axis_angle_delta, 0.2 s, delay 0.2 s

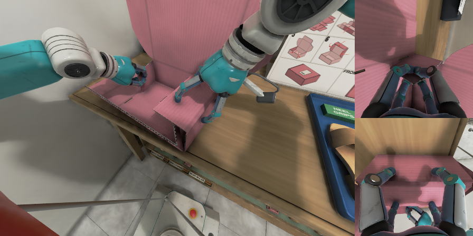R 377 61 99, 8 37 -93, -56 79 26, 100, tips 0 -55 123, 54 0 123, 0 58 122, -58 0 122. L 455 295 63, 76 -11 -64, 55 64 54, 0, tips 0 6 121, 7 0 122, 0 -7 123, -7 0 122. Base. Head 22 51. Camera 146 29 306, 58 24 -78, 38 -93 0

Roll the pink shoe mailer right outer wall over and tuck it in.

right position: 0.0 -0.6 -1.5; rotation: -0.97 0.21 -0.08 4.7; gripper: 8.3; thumb: 0.0 0.1 0.0; index: 0.1 0.0 0.0; middle: 0.0 -0.5 0.1; ring: 0.5 0.0 0.1
left position: -0.1 -0.1 -0.4; rotation: 0.13 0.98 -0.16 0.6; thumb: 0.0 -3.0 -2.7; index: -3.8 0.0 -4.3; middle: 0.0 4.1 -4.7; ring: 3.8 0.0 -4.4
base: 0.0 0.0 0.0
head: -0.2 0.0
